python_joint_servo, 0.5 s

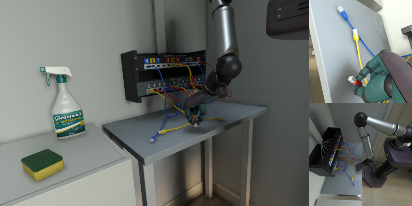R joints 11 83 25 122 5 -61 -65, 392 117 815, 19 -25 -95, 78 63 -1, 0, tips 15 36 124, 16 57 125, 7 45 63, -10 43 56, -22 42 51. Torso joints 851. Base. Camera -40 586 1031, 82 -53 -20, -56 -83 -8
arm.servo_j([0.190, 1.457, 0.430, 2.134, 0.084, -1.070, -1.130])
arm.gripper.move(0.000)
arm.move_thumb(0.015, 0.036, 0.124)
arm.move_index(0.016, 0.057, 0.125)
arm.move_middle(0.007, 0.045, 0.063)
arm.move_ring(-0.010, 0.043, 0.056)
arm.move_little(-0.022, 0.042, 0.051)
torso.move(0.851)
base.move(0.000, 0.000, 0.000)

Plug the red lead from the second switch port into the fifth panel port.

arm.servo_j([0.140, 1.553, 0.497, 2.068, 0.234, -1.177, -1.089])
arm.move_thumb(0.016, 0.042, 0.122)
arm.move_index(0.017, 0.052, 0.123)
arm.move_middle(0.006, 0.045, 0.063)
arm.move_ring(-0.010, 0.042, 0.057)
arm.move_little(-0.021, 0.042, 0.051)
torso.move(0.850)
